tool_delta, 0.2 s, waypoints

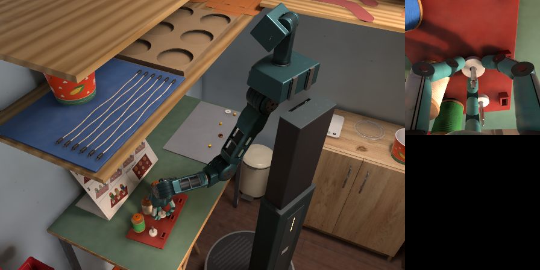R -170 1312 966, 0 100 0, 51 0 -86, 30, tips 0 -22 153, 21 12 152, -20 12 152. Base. Camera 2223, 1 66 75, 100 -1 0

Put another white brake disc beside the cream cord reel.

R500500507500500500485t500508497i491494496m509495496 B500500500
